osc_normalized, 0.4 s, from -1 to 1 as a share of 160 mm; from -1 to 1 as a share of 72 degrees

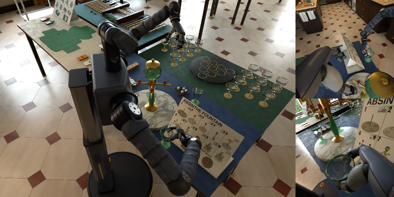R 314 -98 145, -66 38 -65, 49 87 0, 55, tips 14 11 125, 24 82 125, 6 79 125, -10 42 56, -22 42 51. L 431 280 521, -42 -27 -87, -54 84 0, 80, tips 15 1 125, 24 -94 126, 7 -94 125, -10 -41 66, -21 -40 59. Base. Camera 10 -814 1193, 17 69 -70, 97 -23 2

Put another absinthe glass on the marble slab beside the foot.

[-0.008, 0.121, 0.038, 0.000, 0.000, -0.014, 0.17, 0.000, 0.000, 0.000, 0.000, 0.000, 0.000, 0.000, 0.000, 0.000, 0.000, 0.000, 0.000, 0.000, 0.000, 0.000, 0.000, 0.000, 0.000, 0.000, 0.000, 0.000, -0.67, 0.000, 0.000, 0.000, 0.000, 0.000, 0.000, 0.000, 0.000, 0.000, 0.000, 0.000, 0.000, 0.000, 0.000, 0.000, 0.000, 0.000, 0.000]
